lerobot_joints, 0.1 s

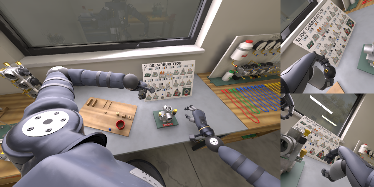R joints 46 43 -85 99 -61 -25 129, 566 -48 73, 50 51 -70, 63 34 70, 23, tips 15 28 124, 24 66 125, 6 66 126, -10 40 66, -21 39 60. L joints 67 67 -80 129 41 -75 74, 474 253 152, 0 0 -100, -99 -11 0, 38, tips 15 -19 124, 24 -72 125, 6 -72 125, -10 -42 56, -22 -42 51. Torso joints 722. Base. Head 32 48. Camera 117 43 632, 56 36 -74, 54 -84 0
{"right_j1.pos": 46.4, "right_j2.pos": 43.3, "right_j3.pos": -85.4, "right_j4.pos": 98.6, "right_j5.pos": -61.1, "right_j6.pos": -24.6, "right_j7.pos": 129.0, "right_grip.pos": 24, "right_thumb_x.pos": 14.7, "right_thumb_y.pos": 27.8, "right_thumb_z.pos": 124.1, "right_index_x.pos": 23.7, "right_index_y.pos": 65.7, "right_index_z.pos": 125.1, "right_middle_x.pos": 6.0, "right_middle_y.pos": 65.9, "right_middle_z.pos": 125.7, "right_ring_x.pos": -10.2, "right_ring_y.pos": 40.3, "right_ring_z.pos": 66.1, "right_little_x.pos": -21.2, "right_little_y.pos": 39.1, "right_little_z.pos": 59.5, "left_j1.pos": 67.3, "left_j2.pos": 66.7, "left_j3.pos": -80.2, "left_j4.pos": 129.5, "left_j5.pos": 40.6, "left_j6.pos": -75.1, "left_j7.pos": 74.3, "left_grip.pos": 40, "left_thumb_x.pos": 15.2, "left_thumb_y.pos": -19.2, "left_thumb_z.pos": 124.4, "left_index_x.pos": 24.3, "left_index_y.pos": -72.5, "left_index_z.pos": 125.3, "left_middle_x.pos": 5.7, "left_middle_y.pos": -72.1, "left_middle_z.pos": 125.0, "left_ring_x.pos": -10.2, "left_ring_y.pos": -42.3, "left_ring_z.pos": 55.9, "left_little_x.pos": -21.8, "left_little_y.pos": -41.8, "left_little_z.pos": 50.6, "t1.pos": 722.3, "forward.pos": 0.0, "left.pos": 0.0, "turn_left.pos": 0.0, "pan.pos": 32.4, "tilt.pos": 48.0}

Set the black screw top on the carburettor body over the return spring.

{"right_j1.pos": 46.4, "right_j2.pos": 43.3, "right_j3.pos": -85.4, "right_j4.pos": 98.6, "right_j5.pos": -61.2, "right_j6.pos": -24.5, "right_j7.pos": 129.2, "right_grip.pos": 24, "right_thumb_x.pos": 14.2, "right_thumb_y.pos": 28.0, "right_thumb_z.pos": 124.1, "right_index_x.pos": 23.4, "right_index_y.pos": 66.4, "right_index_z.pos": 125.0, "right_middle_x.pos": 5.3, "right_middle_y.pos": 66.3, "right_middle_z.pos": 126.1, "right_ring_x.pos": -10.1, "right_ring_y.pos": 40.3, "right_ring_z.pos": 65.6, "right_little_x.pos": -21.6, "right_little_y.pos": 39.1, "right_little_z.pos": 59.6, "left_j1.pos": 68.3, "left_j2.pos": 56.2, "left_j3.pos": -78.9, "left_j4.pos": 128.8, "left_j5.pos": 39.3, "left_j6.pos": -90.2, "left_j7.pos": 86.8, "left_grip.pos": 24, "left_thumb_x.pos": 17.1, "left_thumb_y.pos": -41.5, "left_thumb_z.pos": 119.3, "left_index_x.pos": 22.7, "left_index_y.pos": -60.4, "left_index_z.pos": 122.5, "left_middle_x.pos": 5.6, "left_middle_y.pos": -62.1, "left_middle_z.pos": 122.1, "left_ring_x.pos": -10.4, "left_ring_y.pos": -42.6, "left_ring_z.pos": 55.9, "left_little_x.pos": -21.2, "left_little_y.pos": -41.0, "left_little_z.pos": 51.0, "t1.pos": 722.3, "forward.pos": 0.0, "left.pos": 0.0, "turn_left.pos": 0.0, "pan.pos": 32.4, "tilt.pos": 48.0}
